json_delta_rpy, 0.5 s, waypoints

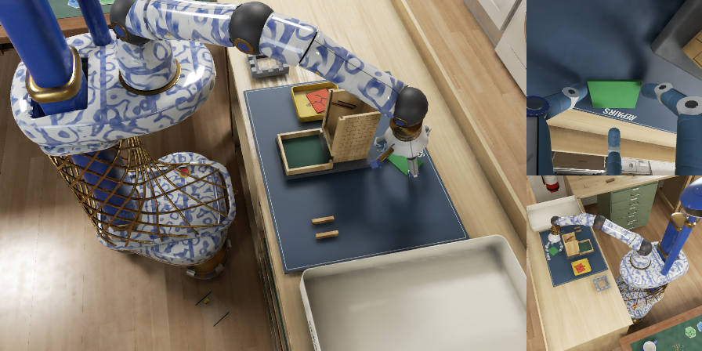R 637 -354 889, 32 17 -93, 2 98 18, 77, tips 0 -46 147, 40 23 146, -40 23 147. Base. Camera 172 -905 1769, 11 53 -84, 98 -20 1

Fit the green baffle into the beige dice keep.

{"arm": {"position": {"x": 0.0, "y": 0.1, "z": -5.2}, "rotation": {"roll": 0.5, "pitch": -0.9, "yaw": -0.5}, "thumb": {"thumb_x": 0.0, "thumb_y": -0.2, "thumb_z": 0.0}, "index": {"index_x": 0.0, "index_y": -0.2, "index_z": -0.1}, "middle": {"middle_x": 0.5, "middle_y": -0.5, "middle_z": -0.1}}}
